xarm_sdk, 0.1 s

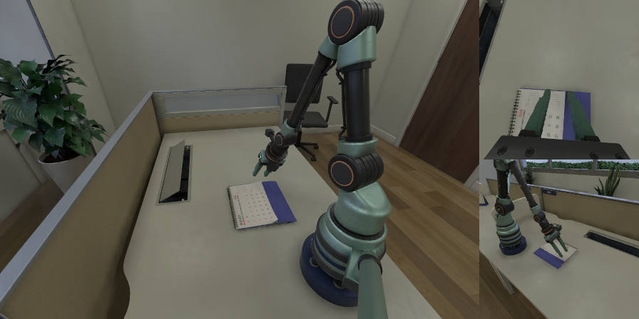R 329 -179 67, 45 -24 -86, -70 -70 -16, 34. Camera 31 387 528, 49 -69 -53, -82 -57 0
arm.set_servo_cartesian([329.0, -178.6, 66.7, -169.2, -28.6, -50.2])
arm.set_gripper_position(364)

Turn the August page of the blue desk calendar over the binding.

arm.set_servo_cartesian([329.5, -179.4, 64.7, -169.0, -28.5, -50.2])
